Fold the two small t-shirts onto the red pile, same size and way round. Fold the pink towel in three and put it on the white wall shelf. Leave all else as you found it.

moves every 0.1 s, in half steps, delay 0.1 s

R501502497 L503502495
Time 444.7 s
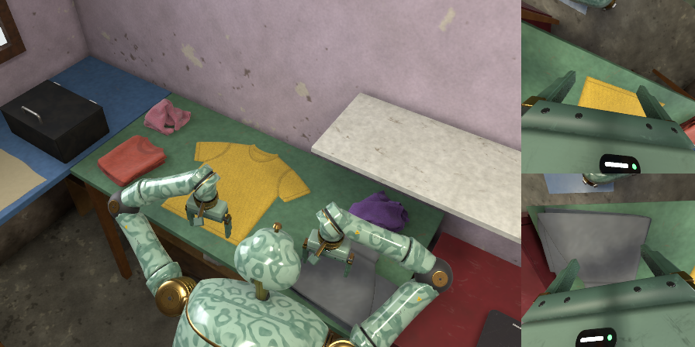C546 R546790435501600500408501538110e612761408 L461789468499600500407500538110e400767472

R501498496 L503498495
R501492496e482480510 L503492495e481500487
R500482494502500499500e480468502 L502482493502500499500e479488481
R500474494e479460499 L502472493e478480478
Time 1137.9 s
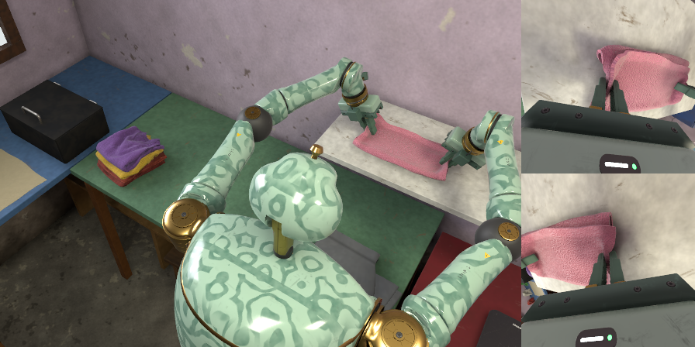C546 R625729481480590538582537455008e623696387 L581731512543590496572463441009e498691474

R500502494
R500498494500500500505 L498496494500500500504
R505496490499500498500 L493492498501498502500
R514494485496500495504 L486490502504498505504
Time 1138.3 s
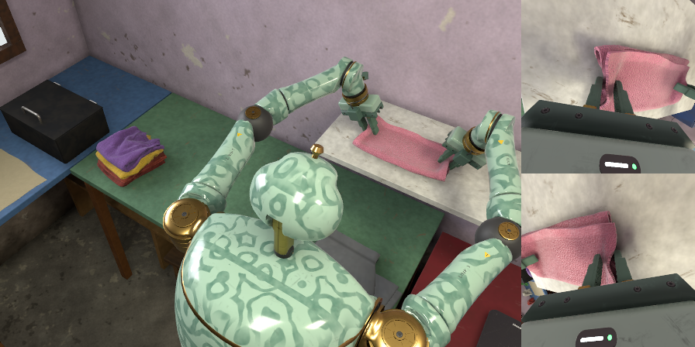C546 R626729481480590538581537455023e623695387 L581730513543590496572463441022e498690473

R526492475496502493500 L475492508504498507500
R532494469498502492500 L463494514504498507500
R534496464498502492500 L459494515506498506500
R533494464498502492505 L460492513508498504506
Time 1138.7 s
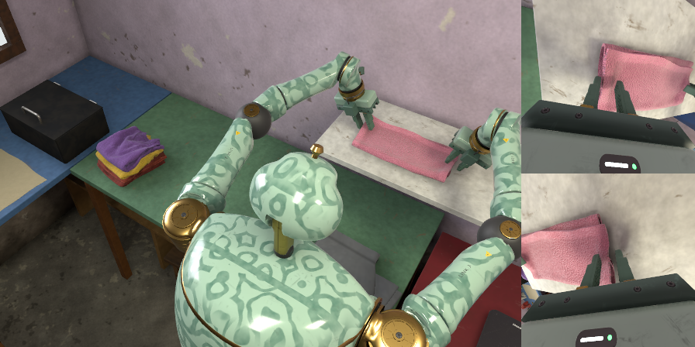C546 R631727478485592536583532454027e624693385 L576728516539592499575468442026e496688474

R520486470500502494500 L468486506507500502500
R506480473503500495506 L474478498506500500506
R500470473503500497500 L477470488
R497462472503500497506 L479462481504500499506
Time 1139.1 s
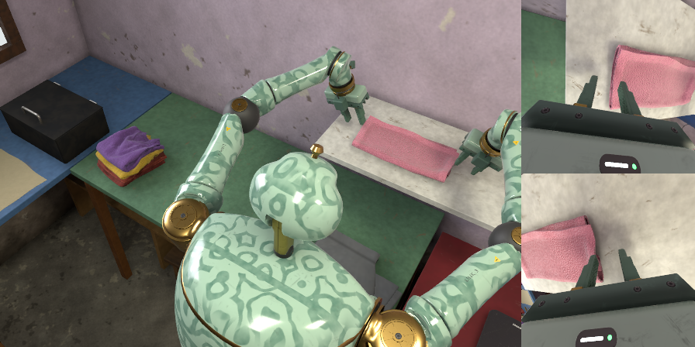C546 R636723473490593536584527453038e627691380 L569725519537593504575472440038e488685476

R495460470503500497500 L480458477506500498500
R493460471503500497503 L480460477506498498503
R491464471503500497500 L482464476504500499500
R491468471505500496500 L484466476504500499500
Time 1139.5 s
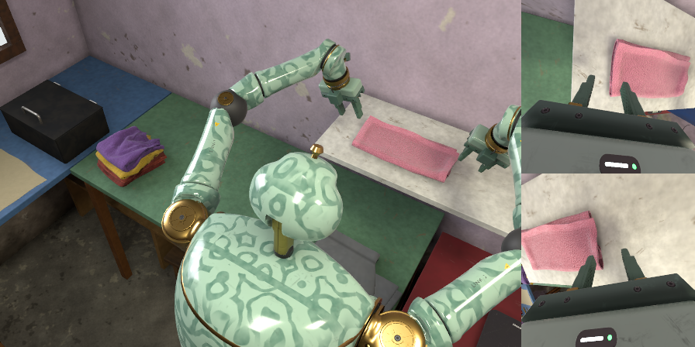C546 R635714467493592538584526453047e630687374 L564716516539592508576474440047e481680477

R489470472506500498500 L484468476504500499500
R489468472504500499505 L483468474503500497505
R487468473504500499500 L483468474503500497500
R485468473506500498500 L483470474505500496500
